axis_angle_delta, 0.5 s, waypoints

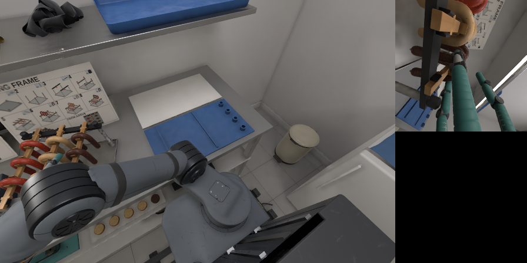R 390 390 193, 90 -31 -31, 43 75 50, 74. Base. Camera 3 132 668, 51 -29 -81, -50 -87 0

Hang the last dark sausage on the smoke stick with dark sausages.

position: 0.0 0.1 0.0; rotation: 0.19 -0.78 0.60 0.8; gripper: 8.9
base: 0.0 0.0 0.0
